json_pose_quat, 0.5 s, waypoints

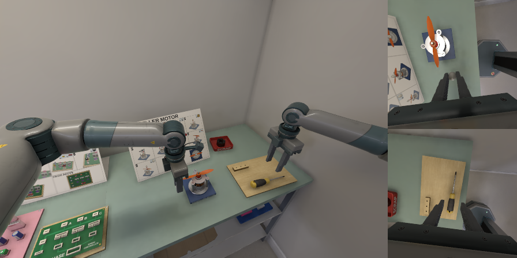R 532 -470 145, 0 0 -100, -100 -10 0, 52. L 517 -35 131, 0 0 -100, -99 -16 0, 23. Base. Camera 142 -20 668, 80 -17 -57, -20 -98 0
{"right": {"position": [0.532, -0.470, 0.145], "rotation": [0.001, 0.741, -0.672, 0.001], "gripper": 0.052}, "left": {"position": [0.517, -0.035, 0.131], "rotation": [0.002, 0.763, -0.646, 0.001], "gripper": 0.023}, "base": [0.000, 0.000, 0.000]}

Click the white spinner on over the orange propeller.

{"right": {"position": [0.532, -0.471, 0.144]}, "left": {"position": [0.572, -0.123, 0.158], "rotation": [0.001, 0.763, -0.646, -0.001], "gripper": 0.000}}
